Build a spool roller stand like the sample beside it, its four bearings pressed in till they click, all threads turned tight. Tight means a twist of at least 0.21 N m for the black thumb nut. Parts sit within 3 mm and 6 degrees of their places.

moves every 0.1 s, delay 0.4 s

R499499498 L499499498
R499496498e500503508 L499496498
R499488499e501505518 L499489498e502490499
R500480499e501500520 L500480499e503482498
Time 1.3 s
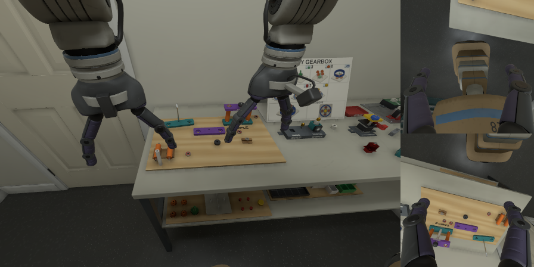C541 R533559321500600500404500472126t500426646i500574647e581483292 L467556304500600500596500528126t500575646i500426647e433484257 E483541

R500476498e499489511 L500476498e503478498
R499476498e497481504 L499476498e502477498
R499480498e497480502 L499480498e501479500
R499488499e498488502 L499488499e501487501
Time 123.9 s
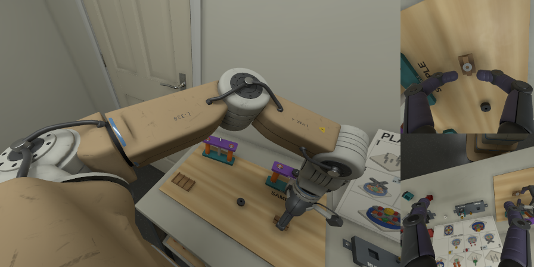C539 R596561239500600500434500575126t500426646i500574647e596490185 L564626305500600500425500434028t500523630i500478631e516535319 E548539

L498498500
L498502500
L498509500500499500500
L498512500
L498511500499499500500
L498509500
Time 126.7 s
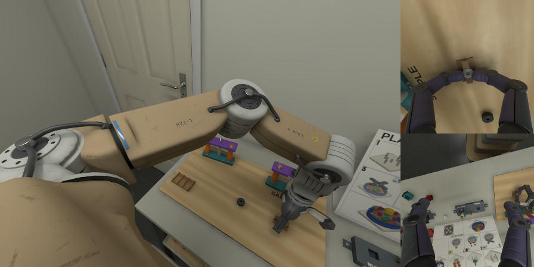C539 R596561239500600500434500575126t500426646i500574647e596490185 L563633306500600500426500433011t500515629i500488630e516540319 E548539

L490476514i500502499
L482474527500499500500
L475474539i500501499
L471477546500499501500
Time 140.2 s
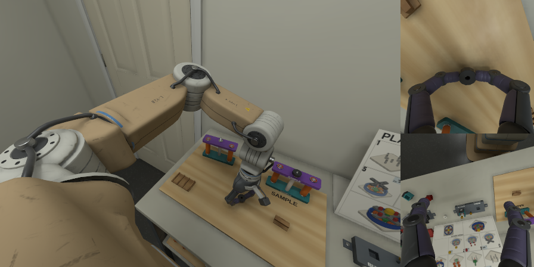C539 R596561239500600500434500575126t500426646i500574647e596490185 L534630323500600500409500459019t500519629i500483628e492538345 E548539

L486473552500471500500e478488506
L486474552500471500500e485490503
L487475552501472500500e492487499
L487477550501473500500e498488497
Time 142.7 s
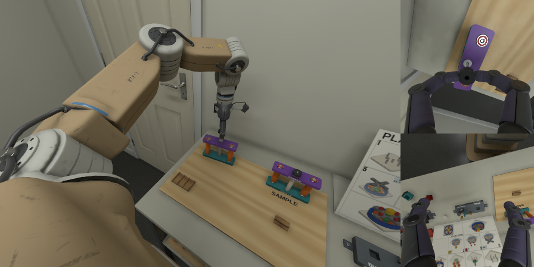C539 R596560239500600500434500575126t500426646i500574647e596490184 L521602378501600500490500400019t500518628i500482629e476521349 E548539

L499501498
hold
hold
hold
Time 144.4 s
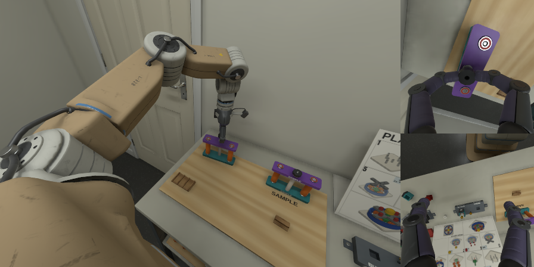C539 R596560239500600500434500575126t500426646i500574647e596490184 L522608378500600500491500400019t500518628i500482629e478524350 E548539

L499503498
hold
hold
hold
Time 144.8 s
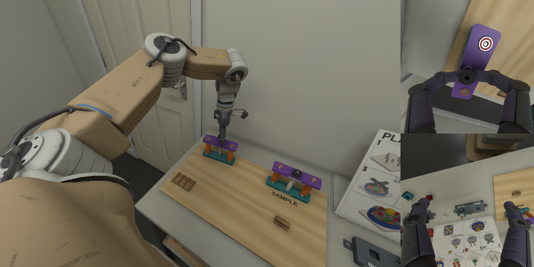C539 R596560239500600500434500575126t500426646i500574647e596490184 L522609378500600500491500400019t500518628i500482629e478525350 E548539

L499501499500523500500
L499504499500547500500e504495497
L499503498500555500500e504495497
L499502498500556500500t500478485i500535474
L499502499500558500500e503503500
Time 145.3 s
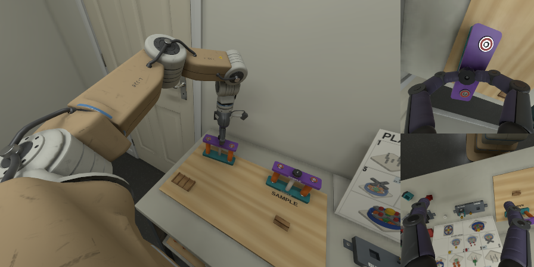C539 R596560239500600500434500575126t500426646i500574647e596490184 L522610378500600500491500400019t500518628i500482629e477525350 E548539

L499502499500557500500
L499502499499558500500e504502499
L499502498500558501500e505503499
L499502498500558501500
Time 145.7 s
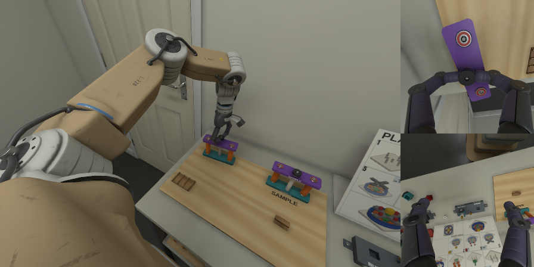C539 R596560239500600500434500575126t500426646i500574647e597490185 L522610378500600500426500432019t500518628i500482628e478523349 E548539

L499502499500557500500e504504500
L499501499500558500500
L499502498500556500500e505505500
L499502498500557501500e505506500
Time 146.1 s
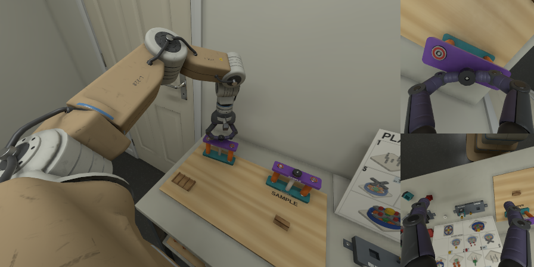C539 R596560239500600500434500575126t500426646i500574647e597490185 L522610378500600500400500509019t500518628i500482628e478523350 E548539

L499502499500558501500
L499502499500558500500e505502499
L499501499500557500500e503504500
L499502499500557500500
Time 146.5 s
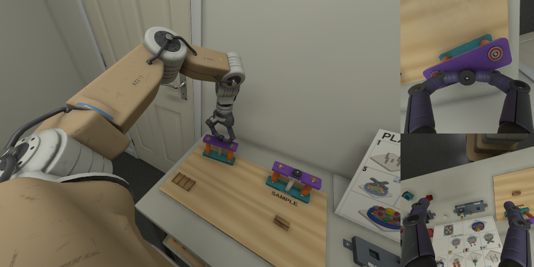C539 R596560239500600500434500575126t500426646i500574647e597490185 L522610378500600500439500579019t500518628i500482628e477523350 E548539

L499502499500556500500e504504500
L499501498500557501500e505506500
L499502499500558501500
L499502499500557500500e503501499
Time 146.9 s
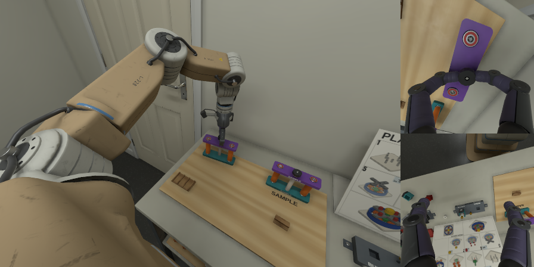C539 R596560239500600500434500575126t500426646i500574647e597490185 L522610378500600500519500598019t500518628i500482628e478523350 E548539

L499502498500557500500e503503500
L499502498500556500500e504504500
L499502499500558500500e503504500
L499502499500557500500e503504500
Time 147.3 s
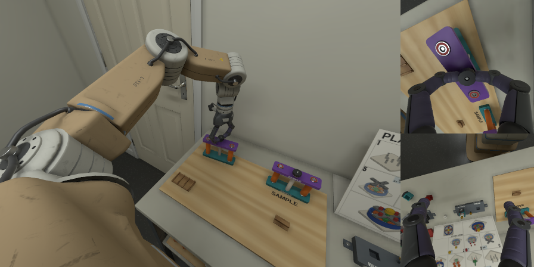C539 R596560239500600500434500575126t500426646i500574647e597490185 L522611378500600500585500553019t500518628i500482628e478523349 E548539

L499502499500557500500
L499502498499556500500e504501499
L499502498499553500500
L499502499500535500500
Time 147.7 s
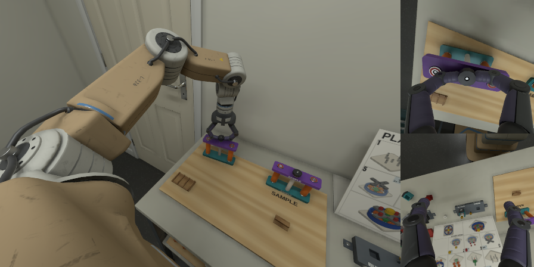C539 R596560239500600500434500575126t500426646i500574647e597490185 L522610378500600500596500473019t500518628i500482628e478523349 E548539

L499502499500513500500
hold
hold
L499500499
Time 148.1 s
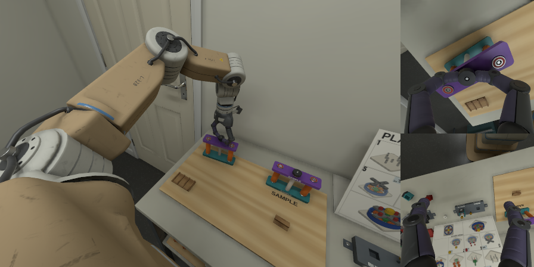C539 R596560239500600500434500575126t500426646i500574647e597490185 L522611378500600500546500411019t500518628i500482628e478522349 E548539

L499498499t500483491i500528483
Lt500494497i500512496
Lt500501499i500501500
Lt500502499i500498500
Lt500504500i500496500
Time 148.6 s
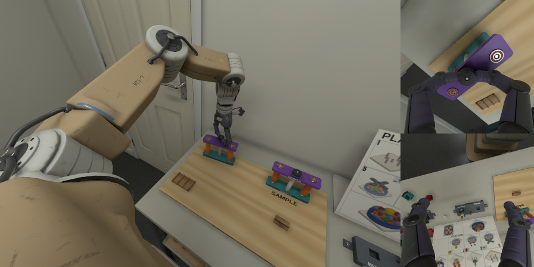C539 R596560239500600500434500575126t500426646i500574647e597490185 L522610378500600500536500407019t500518628i500482628e478521349 E548539

L500499498t500506501i500494500
Lt500506502i500493501
L499498498t500502501i500496501
Lt500500501i500499501
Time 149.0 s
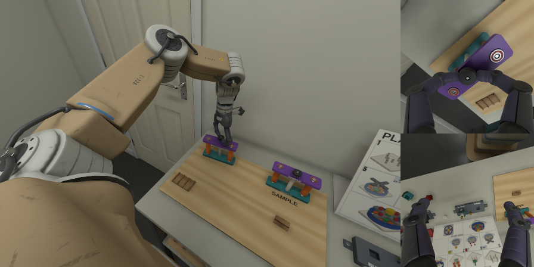C539 R596560239500600500434500575126t500426646i500574647e597490184 L522610378500600500536500407025t500521628i500480629e478521349 E548539

hold
L499499499500497500500
L499499499501478500500
L499498498501457500500
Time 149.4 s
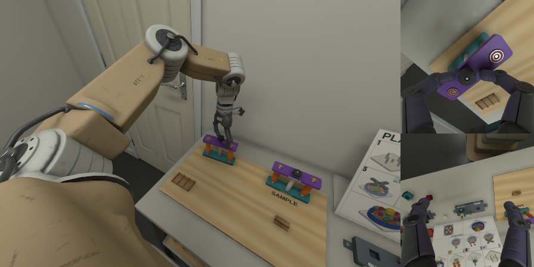C539 R596560239500600500434500575126t500426646i500574647e596490184 L522610378500600500536500407036t500527630i500474630e478521349 E548539

L499498498500446500500
L499498499500444500500
L499499499500443500500
L499499498500445500500
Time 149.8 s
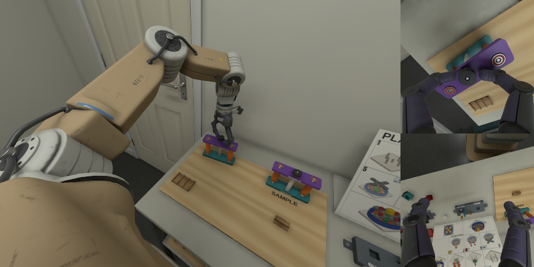C539 R596560239500600500434500575126t500426646i500574647e596490184 L522610378500600500555500417035t500526630i500475631e478522349 E548539

L499499498500444500500e506504499
L499498499500445500500e505499498
L500498498501445500500e504498498
L500498498501444500500
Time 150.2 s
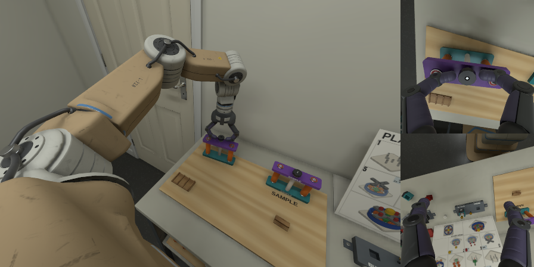C539 R596560239500600500434500575126t500426646i500574647e596490184 L521610378500600500599500484035t500526630i500475631e477526350 E548539

L499498498500445500500e504502499
L498499499500444500500e503501499
L499498498500444500500e505499498
L499498498500444500500
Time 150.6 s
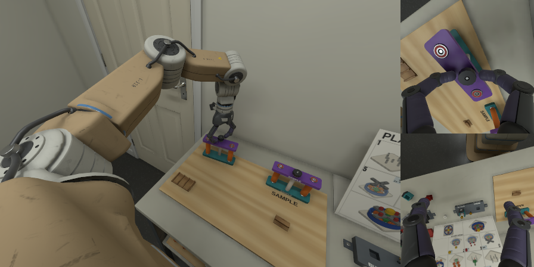C539 R596560239500600500434500575126t500426646i500574647e596490184 L522610378500600500579500561035t500526630i500475631e477526350 E548539

L500498498500445500500e504502499
L499499499500444500500e503500499
L499498498501444500500e505498498
L499498498501443500500
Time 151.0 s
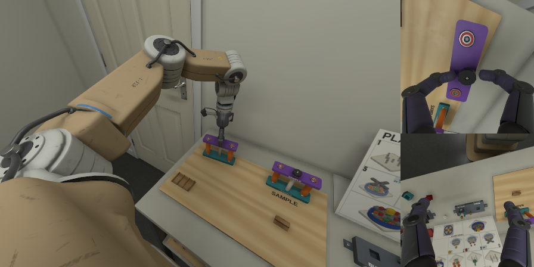C539 R596560239500600500434500575126t500426646i500574647e596490184 L521610378500600500509500600035t500526630i500475631e477526350 E548539

L500498498500445500500e504502499
L499499499500445500500e505499498
L499498499500443500500
L499498498500443500500e503502499
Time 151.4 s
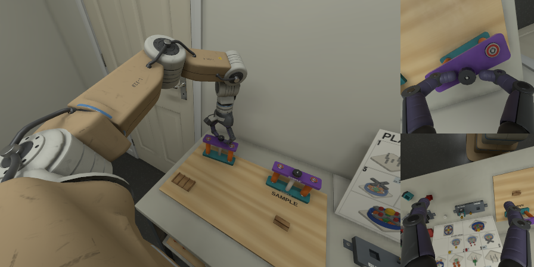C539 R596560239500600500434500575126t500426646i500574647e596490184 L521610378500600501433499574035t500526630i500475631e477526350 E548539

L499498498500445500500e502500499
L500498498501445500500e503501499
L499498499501443500500e503501499
L499499499500444500500e502500499
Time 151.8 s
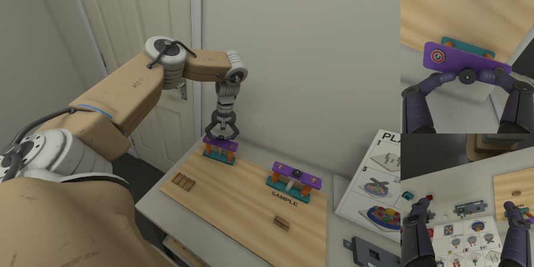C539 R596560239500600500434500575126t500426646i500574647e596490184 L521610378500600500400500501035t500526630i500475631e477526350 E548539

L499498498500444499500
L500498498500448500500
L499499499500467500500
L499499498500487500500
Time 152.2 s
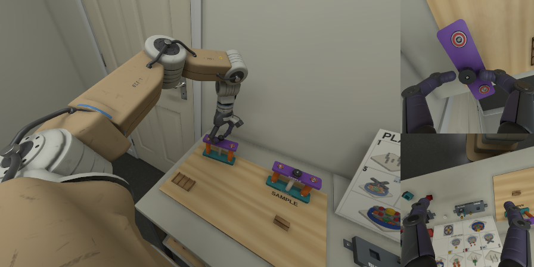C539 R596560239500600500434500575126t500426646i500574647e596490184 L521610378499600500431500428035t500526630i500475631e477526350 E548539

hold
hold
hold
hold
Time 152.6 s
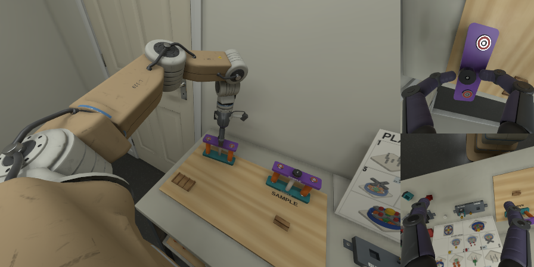C539 R596560239500600500434500575126t500426646i500574647e596490184 L522610378500600500484500401035t500526630i500475631e477528350 E548539

hold
L498498499t500494500i500505500
hold
Li500505500
Lt500498500i500505500
Lt500503500i500505500
Lt500498498i500508497
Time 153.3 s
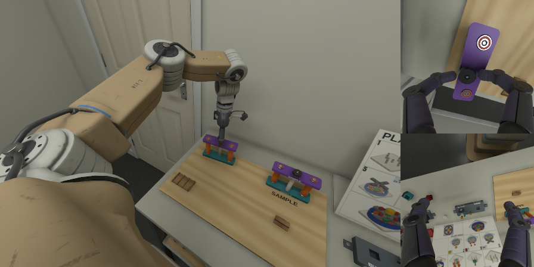C539 R596560239500600500434500575126t500426646i500574647e596490184 L521610378500600500484500401030t500523630i500477631e477528351 E548539

Lt500487492i500521486
Lt500477485i500531475
L500499498501504500500t500476484i500532473e504497498
L500501499501525500500t500475484i500534474e505494497
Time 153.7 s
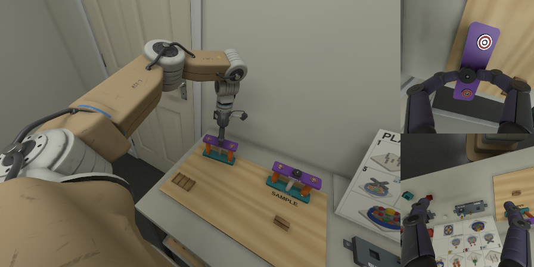C539 R596560239500600500434500575126t500426646i500574647e596490184 L521610378500600500484500401025t500522630i500481631e477528351 E548539

L500503498500547500500
L499503498500558500500
L499502498500559500500t500477486
L499502498500561501500
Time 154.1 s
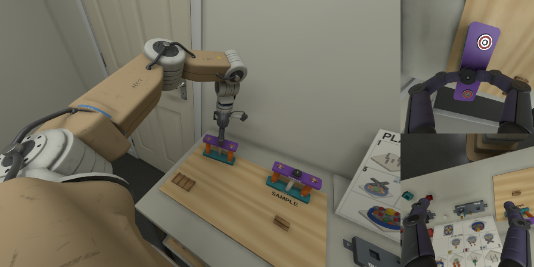C539 R596560239500600500434500575126t500426646i500574647e596490184 L521610378500600500479500402020t500519628i500483628e477527350 E548539

L499502498500561501500
L499502497500561500500e501502500
L498502497500561500500
L498502497500560500500e503503500
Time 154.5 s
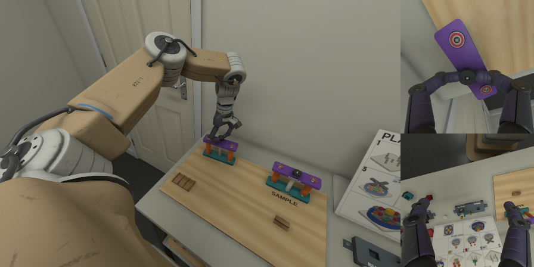C539 R596561239500600500434500575126t500426646i500574647e597490184 L522611379500600501414500450019t500519628i500483628e477524350 E548539

L498502498500559501500
L498502498500560501500e504505500
L498502497500560501500e503507501
L498502497500561501500
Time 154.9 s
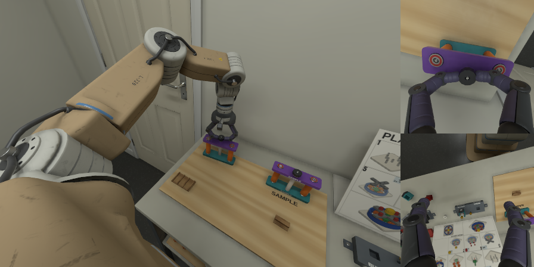C539 R596560239500600500434500575126t500426646i500574647e597490184 L522610378500600501406500535019t500519628i500483628e477522349 E548539

L498502498500560501500e503503500
L498502498500560501500
L498503498499561500500e502506501
L498502498499560500500
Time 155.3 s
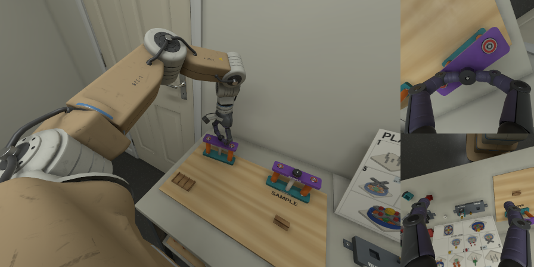C539 R596560239500600500434500575126t500426646i500574647e596490184 L522610378500600501467499594019t500519628i500483628e477523349 E548539

L497502498500560501500e502504500
L497502498501560501500e502505501
L498502498500560501500
L498503499499559500500e503504500
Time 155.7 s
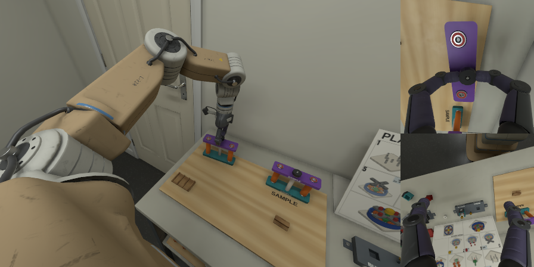C539 R596560239500600500434500575126t500426646i500574647e597490185 L522611378500600500552499585019t500519628i500483628e477523350 E548539

L498502498500561500500
L498502499500561500500e502503500
L498502499500561501500
L498503499500560501500e504505500
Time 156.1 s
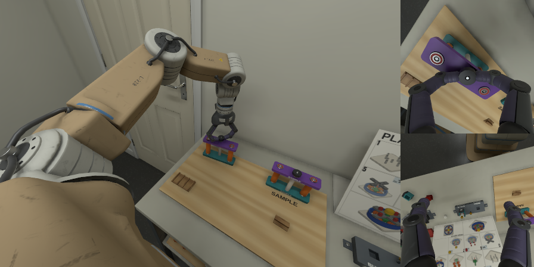C539 R596561239500600500434500575126t500426646i500574647e597490185 L522611378500600501599500515019t500519628i500483628e477523349 E548539

L498503498500555501500
L498502498500537500500
hold
L498502498500503500500
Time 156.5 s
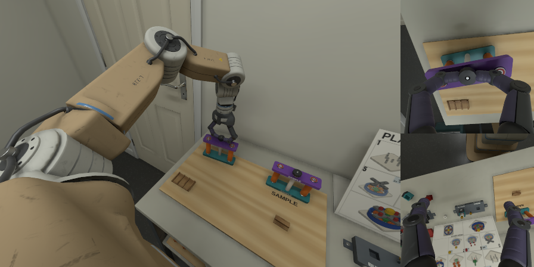C539 R596560239500600500434500575126t500426646i500574647e596490185 L522611378500600501575500433019t500519628i500483628e477522349 E548539

hold
hold
L498500498
L498499498t500482490i500528482
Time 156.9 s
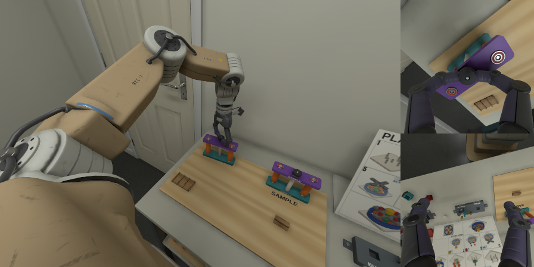C539 R596561239500600500434500575126t500426646i500574647e597490185 L521611378501600501539500408019t500519628i500483628e477522349 E548539

L499499498t500494497i500512496
Lt500501500i500500501
Lt500503500i500498500
Lt500504500i500497499
Lt500506501i500494500
Li500493501
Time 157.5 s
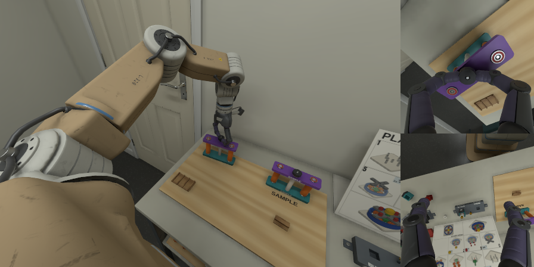C539 R596560239500600500434500575126t500426646i500574647e596490184 L521610378500600501539501408021t500520628i500482629e477521349 E548539

Lt500502501i500495501
Lt500500501i500498501
Li500500501
L499498499500496500500
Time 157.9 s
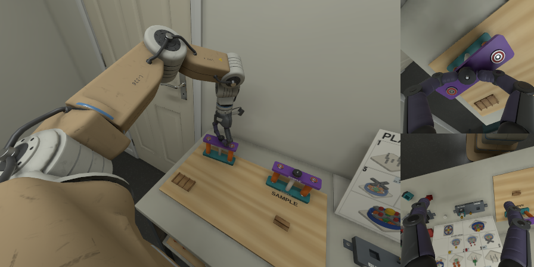C539 R596560239500600500434500575126t500426646i500574647e597490184 L521611378500600501539500408031t500525629i500477629e477522349 E548539

L499498499500477500500
L499499498500456500500
L499499498500446500500
L499498498500444500500
L499498498500445500500
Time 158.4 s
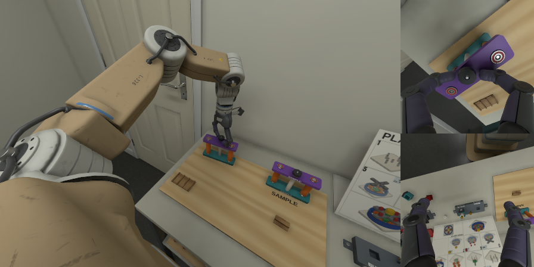C539 R596560239500600500434500575126t500426646i500574647e596490184 L521611378500600501541500409036t500526630i500474631e477522349 E548539

L499498498500445500500e503505500
L499499498500444500500e503501499
L499498498501443500500
L500498498501444500500e503501499
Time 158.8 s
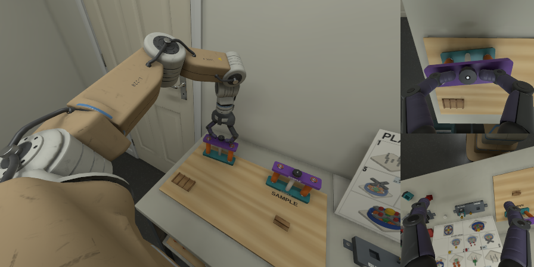C539 R596560239500600500434500575126t500426646i500574647e596490184 L521611378500600500591500459035t500526630i500474631e477525350 E548539

L500499498500445500500
L500498498500445499500e504501499
L499498498500444499500e503499499
L499498499500444500500e504498498
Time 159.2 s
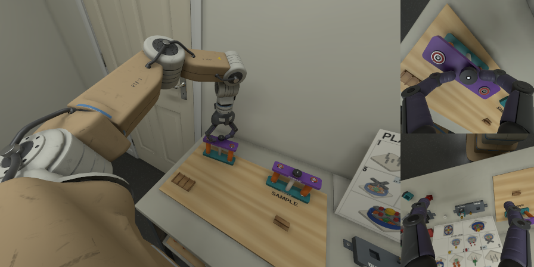C539 R596560239500600500434500575126t500426646i500574647e596490184 L521610378500600500592500539035t500526630i500474631e476526351 E548539

L500498499500445500500
L500498499500443500500e505500498
L499499498500445500500
L499498499500445500500e504502499
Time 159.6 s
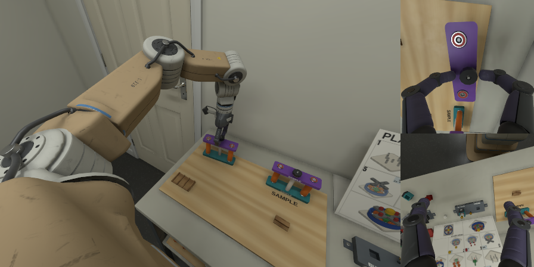C539 R596560239500600500434500575126t500426646i500574647e596490184 L521610378500600501535499594035t500526630i500474631e476526350 E548539

L499499499500445500500e503501499
L500498499501443500500e502500499
L500498499501444500500e503501499
L499498499500443499500e504501499
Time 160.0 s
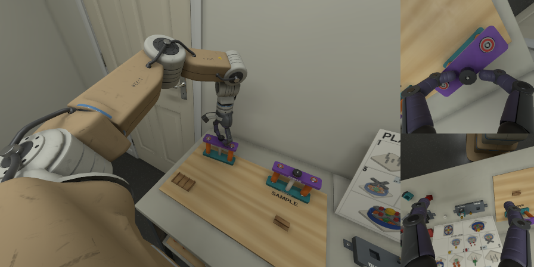C539 R596560239500600500434500575126t500426646i500574647e596490184 L522610378500600500455500589035t500526630i500474631e477526350 E548539

L499499499500444499500e503500499
L499498499500445500500
L499498498500444500500e503502499
L498499498500444499500e503500499
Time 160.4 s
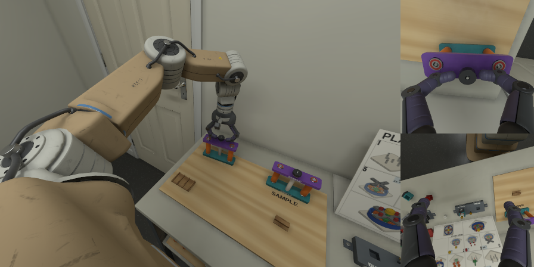C539 R596560239500600500434500575126t500426646i500574647e596490184 L522610378500600501404499528035t500526630i500474631e477526350 E548539

L498498499500444499500
L499498499500443500500e502503500
L499499498500447500500
L499498498500467500500
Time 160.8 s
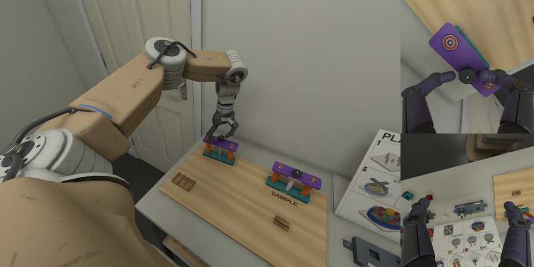C539 R596560239500600500434500575126t500426646i500574647e596490184 L522610378500600500414500449035t500526630i500474631e477526350 E548539

hold
L499498499501498500500
hold
hold
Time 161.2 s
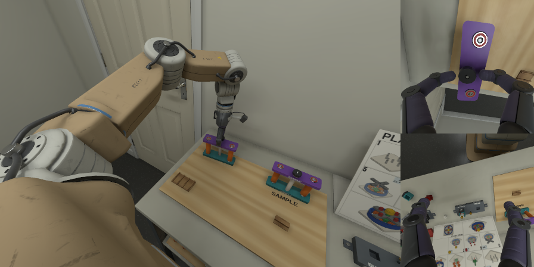C539 R596560239500600500434500575126t500426646i500574647e597490184 L522610378500600500477500403035t500526630i500474631e477527350 E548539

L500499498
L501499499t500495500i500505500
hold
Li500505500
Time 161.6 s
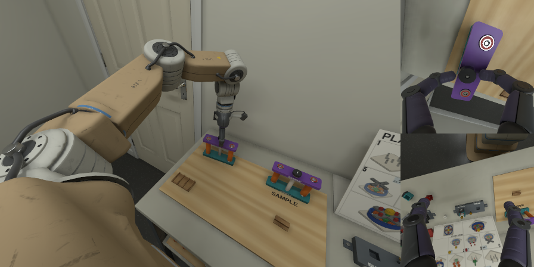C539 R596561239500600500434500575126t500426646i500574647e597490184 L521610378500600501489501401035t500526630i500474631e477528351 E548539

Lt500502500i500505500
Lt500503500i500505500
Li500505500
Lt500495498i500508496
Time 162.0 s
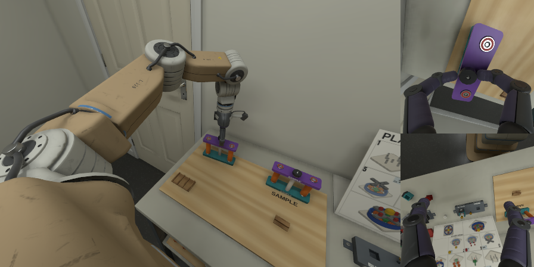C539 R596561239500600500434500575126t500426646i500574647e597490184 L522610379500600501488501401028t500522630i500478631e477528351 E548539

Lt500484492i500521486
Lt500476485i500531474
Lt500476484i500533472
L499498498500504500500t500475484i500534472
